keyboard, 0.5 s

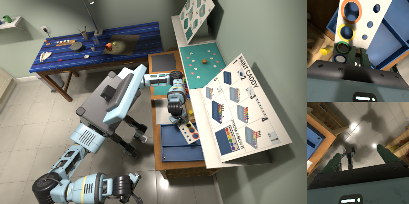R -213 894 35, 0 100 0, -49 0 -87, 110. L 76 1010 439, 21 97 -10, -86 13 -50, 14. Base. Camera 1127, -10 84 53, 99 12 0

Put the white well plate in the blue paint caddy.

L> a5 f4 s41 q14 j3 x14
